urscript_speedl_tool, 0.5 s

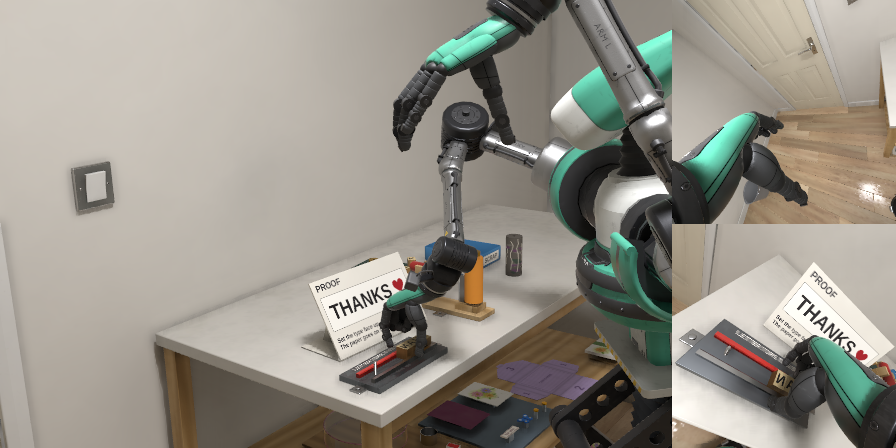R 104 616 1420, 0 100 0, -75 0 66, 34, tips 15 12 124, 15 80 125, 6 43 71, -10 40 64, -22 40 57. L 132 142 915, -1 100 0, 100 1 -4, 96, tips 15 12 123, 21 -106 124, 4 -106 125, -13 -107 122, -28 -104 102. Base. Camera 652, -1 25 97, 100 4 0

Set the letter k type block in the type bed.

speedl(in_tool([-0.003, 0.004, -0.076, 0.00, 0.00, 0.00]), a=5) # right
rq_move(166) # right
set_thumb([0.000, 0.000, 0.000]) # right
set_index([0.000, 0.000, 0.000]) # right
set_middle([0.000, 0.000, 0.002]) # right
set_ring([0.000, 0.000, 0.002]) # right
set_little([0.000, -0.001, 0.002]) # right
speedl(in_tool([0.000, 0.000, 0.000, 0.00, 0.00, 0.00]), a=5) # left
rq_move(0) # left
set_thumb([0.000, 0.000, 0.000]) # left
set_index([0.000, 0.000, 0.000]) # left
set_middle([0.000, 0.000, 0.000]) # left
set_ring([0.000, 0.000, 0.000]) # left
set_little([0.000, 0.000, 0.000]) # left
set_base([0.000, 0.000, 0.000])
